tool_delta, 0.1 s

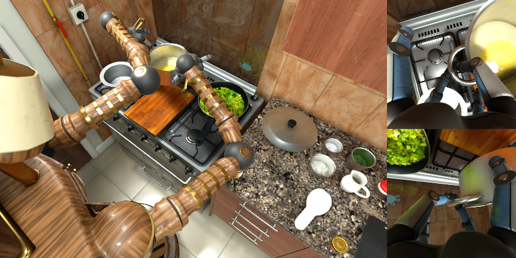R -19 845 925, 6 73 68, -55 -55 63, 0, tips 0 -2 174, 116 0 177, 6 4 173, -115 0 177. L -274 850 1083, 40 85 34, 92 -35 -21, 0, tips 0 12 175, 117 0 177, 0 -1 173, -124 0 174. Camera 1946, -1 83 55, 100 1 0

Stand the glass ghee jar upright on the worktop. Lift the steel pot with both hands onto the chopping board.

R519472470501501500500t500512492i500500500m495482487r500500500 L460503483500499499500t500489493i500500500m500518486r494500496
